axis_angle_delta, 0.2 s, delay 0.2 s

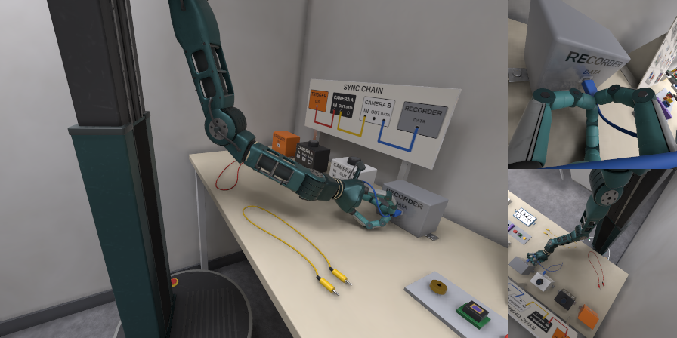R 590 -192 42, 84 -44 -31, -43 -90 11, 3, tips 0 -4 132, 10 6 137, -11 6 139. Base. Camera 129 -652 377, 16 91 -38, 99 -16 4

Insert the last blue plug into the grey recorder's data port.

position: 0.8 0.1 -0.2; rotation: -0.16 0.98 0.13 0.4; gripper: 0.0; thumb: 0.0 -0.1 0.3; index: -0.8 -0.5 -0.5; middle: 0.8 -0.4 -0.6
base: 0.0 0.0 0.0
